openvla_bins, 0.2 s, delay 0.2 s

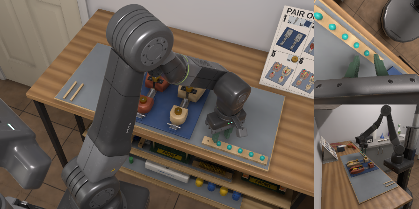R 205 103 1101, 0 62 78, -92 30 -24, 33. Base. Camera 993, 0 -63 -78

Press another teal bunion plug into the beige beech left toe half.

128 133 134 128 128 128 75 128 128 128
